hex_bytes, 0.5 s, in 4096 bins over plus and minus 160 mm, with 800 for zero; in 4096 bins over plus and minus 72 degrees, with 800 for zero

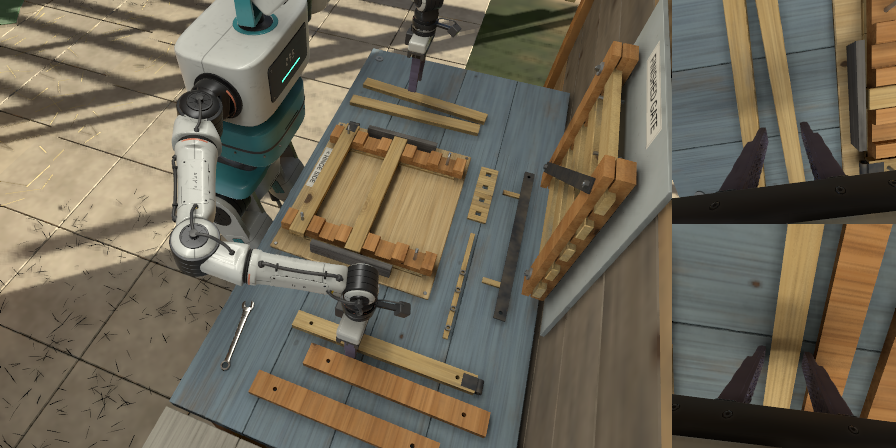R 47 1008 406, 0 100 0, -36 0 -93, 54. L 240 895 1172, 0 100 -1, -36 -1 -93, 48. Base. Camera 1023, 0 81 58, 100 0 0

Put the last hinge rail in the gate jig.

7FF80080080580D800C7D8008008008008008009FA800800800
